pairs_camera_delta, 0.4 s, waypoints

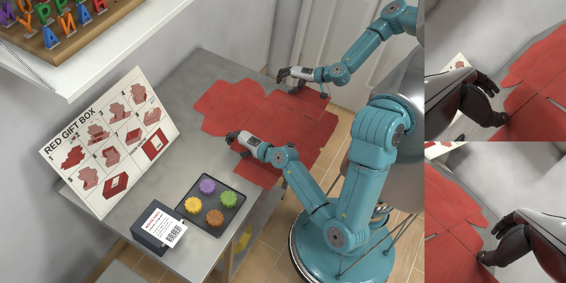R 294 -226 1537, -42 36 83, -79 -60 -13, 46, tips 23 16 124, 21 77 125, 4 77 125. L 89 20 1351, -37 28 88, 68 73 5, 44, tips 13 -18 124, 21 -77 125, 4 -77 125. Base. Camera 1116, 0 -60 -80

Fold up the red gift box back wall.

R: position x=+10 y=-12 z=-24 rotation rx=-0.1 ry=-0.3 rz=-0.8 grip=+1 thumb thumb_x=-8 thumb_y=+0 thumb_z=+0 index index_x=+0 index_y=+0 index_z=-1 | L: position x=+5 y=-22 z=-13 rotation rx=-4.2 ry=+6.9 rz=+5.6 grip=+11 thumb thumb_x=+5 thumb_y=+8 thumb_z=+1 index index_x=+0 index_y=+1 index_z=+0 middle middle_x=+0 middle_y=-1 middle_z=+0 | base forward=+0 left=+0 turn_left=+0.0
